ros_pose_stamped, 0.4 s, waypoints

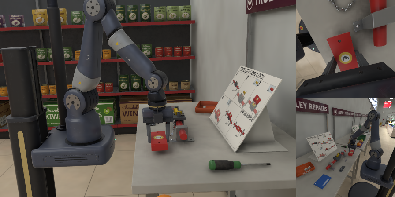R 365 -117 40, 1 0 -100, 100 -1 1, 57. Base. Camera 317 -1100 432, 1 97 -23, 100 -2 -4
pose: {position: {x: 0.3651, y: -0.1168, z: 0.0403}, orientation: {x: 0.711, y: 0.703, z: 0.003, w: 0.003}}
gripper: {position: 0.0572}
base: {forward: 0.0000, left: 0.0000, turn_left: 0.000}

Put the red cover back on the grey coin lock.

pose: {position: {x: 0.3754, y: -0.1071, z: 0.1303}, orientation: {x: 0.712, y: 0.702, z: 0.003, w: -0.002}}
gripper: {position: 0.0472}
base: {forward: -0.0001, left: 0.0001, turn_left: 0.000}
